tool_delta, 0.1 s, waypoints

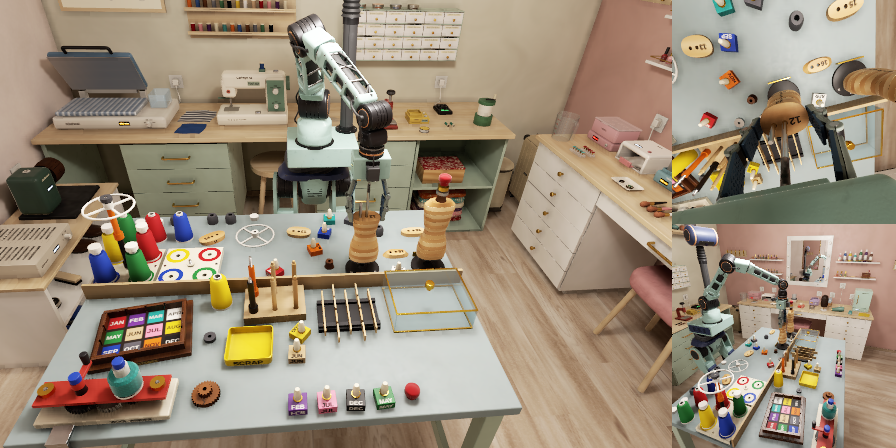R 102 623 957, 0 100 0, 100 0 9, 77. Base. Camera 1683, 2 57 82, 100 -3 0

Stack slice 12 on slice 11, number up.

R500500500500500500515 B500500500
